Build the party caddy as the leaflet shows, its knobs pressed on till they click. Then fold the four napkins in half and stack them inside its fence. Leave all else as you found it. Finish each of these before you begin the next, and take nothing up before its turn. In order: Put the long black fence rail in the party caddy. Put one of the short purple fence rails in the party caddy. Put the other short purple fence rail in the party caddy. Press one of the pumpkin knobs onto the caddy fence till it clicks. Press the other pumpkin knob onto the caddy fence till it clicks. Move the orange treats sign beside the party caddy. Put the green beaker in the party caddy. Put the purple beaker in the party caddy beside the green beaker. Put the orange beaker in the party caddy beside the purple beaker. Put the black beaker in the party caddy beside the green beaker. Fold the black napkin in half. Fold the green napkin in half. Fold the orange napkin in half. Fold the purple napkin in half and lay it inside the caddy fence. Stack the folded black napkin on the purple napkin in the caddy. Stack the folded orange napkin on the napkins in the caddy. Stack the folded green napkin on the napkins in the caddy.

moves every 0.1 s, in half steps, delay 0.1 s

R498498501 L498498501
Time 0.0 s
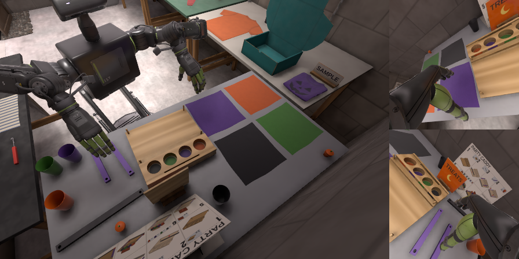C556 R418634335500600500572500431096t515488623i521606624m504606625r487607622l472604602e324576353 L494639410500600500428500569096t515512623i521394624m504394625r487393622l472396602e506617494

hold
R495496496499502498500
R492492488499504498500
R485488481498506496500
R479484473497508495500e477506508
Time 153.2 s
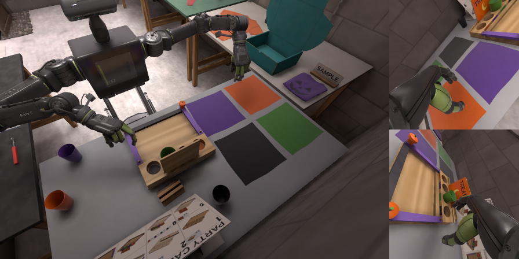C556 R429645338521590463598479504079t515500624i524594625m506594626r490541566l478539560e321617342 L553645437500600500480500598056t515489625i524418625m506418625r490459566l479461560e512622519

R407500499501502502500
R409500498501502502500
R410500497501504502500
R411502499
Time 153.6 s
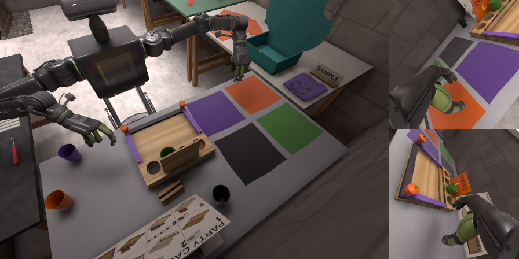C556 R409645337521590462598479502079t515500624i524594625m506594626r490541566l478539560e302621355 L553645437500600500480500598056t515489625i524418625m506418625r490459566l479461560e512622519

R409502498501504502500
R411504499
R416506499500502500500
R425508498502502499500e461526581
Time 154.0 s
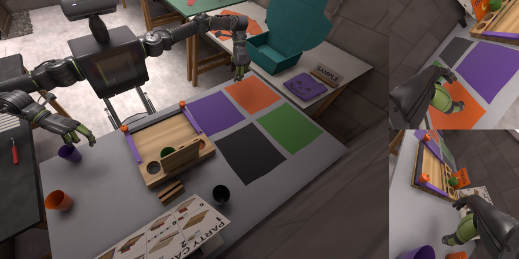C556 R390646337519591462598479500079t515500624i524594625m506594626r490541566l478539560e287626373 L553645437500600500480500598056t515489625i524418625m506418625r490459566l479461560e512622519

R436512497
R449518497501502502500
R459522499
R468520499
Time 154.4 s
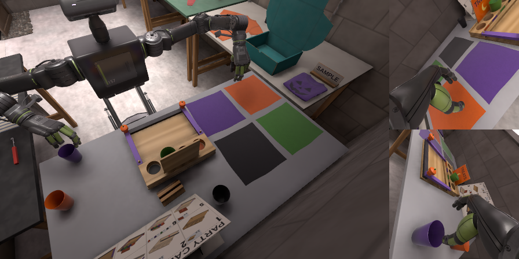C556 R376649337520590462598478499079t515500624i524594625m506594626r490541566l478539560e280630388 L552645437500600500480500598056t515489625i524418625m506418625r490459566l479461560e512622519

R475516499
R481512498
R487508498
R495504498
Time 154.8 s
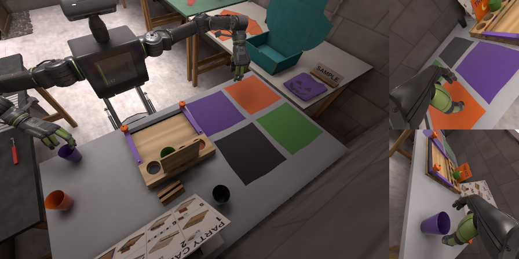C556 R370652338519590462598478498079t515500624i524594625m506594626r490541566l478539560e278632396 L553645437500600500480500598056t515489625i524418625m506418625r490459566l479461560e512622519

R499502498
hold
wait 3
R501500497
R503502496
